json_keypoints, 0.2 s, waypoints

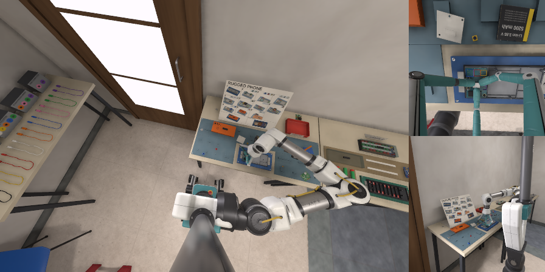R 374 -254 3, 0 3 -100, -57 -82 -3, 11, tips 0 -11 167, 11 6 168, -11 6 168. Base. Camera 120 -1 950, 36 6 -93, 15 -99 -1
{"arm": {"points": [373.7, -257.8, 123.1, 382.8, -241.5, 3.6, 365.2, -266.6, 2.7], "thumb": [0.0, -11.0, 167.1], "index": [10.5, 5.7, 167.7], "middle": [-10.7, 5.9, 167.7]}, "base": [0.0, 0.0, 0.000]}

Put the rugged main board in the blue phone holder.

{"arm": {"points": [374.3, -258.1, 120.3, 380.6, -246.1, 0.7, 369.1, -262.4, 0.1], "thumb": [0.0, -9.8, 166.6], "index": [7.5, 4.3, 166.2], "middle": [-7.7, 4.4, 166.2]}, "base": [0.0, 0.1, 0.000]}
